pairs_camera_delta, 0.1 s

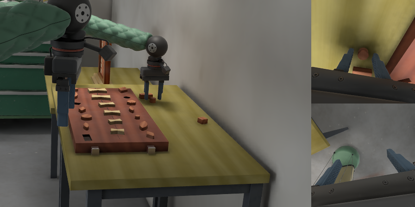R -185 16 1077, -7 96 28, 5 29 -96, 110. L -11 -28 2123, -8 96 29, -95 2 -31, 46. Base. Camera 568, 8 -96 -28

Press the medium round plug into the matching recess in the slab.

R: position x=+0 y=+0 z=+0 rotation rx=+0.1 ry=+0.0 rz=+0.0 | L: position x=+0 y=+3 z=+1 rotation rx=+0.0 ry=+0.0 rz=-0.1 | base forward=+0 left=+0 turn_left=+0.0
